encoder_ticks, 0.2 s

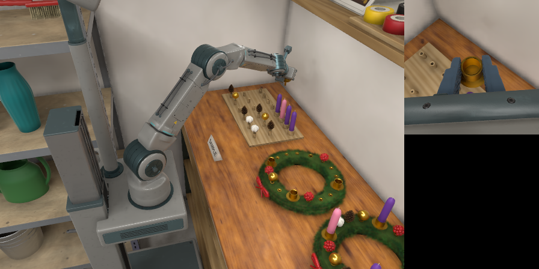R joints -25 41 0 73 53 21 -63, 742 388 222, 57 58 -59, 71 -70 0, 28. Torso joints 504. Base. Camera 85 -814 909, 16 78 -61, 97 -22 -2
1765,2516,2051,2884,2648,2287,1330,28,504,0,0,2048

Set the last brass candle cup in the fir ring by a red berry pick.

1856,2474,2106,2949,2676,2298,1246,26,504,0,0,2048
